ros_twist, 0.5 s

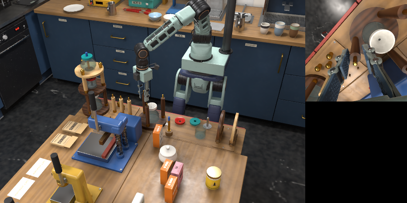R 484 -199 141, 0 0 -100, 49 87 0, 31. Base. Camera 1775 401 1172, -74 -31 -60, -37 93 -3

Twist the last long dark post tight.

twist: {linear: {x: 0.000, y: 0.001, z: 0.000}, angular: {x: 0.00, y: 0.00, z: 1.54}}
gripper: {position: 0.031}
cmd_vel: {linear: {x: 0.000, y: 0.000}, angular: {z: 0.000}}
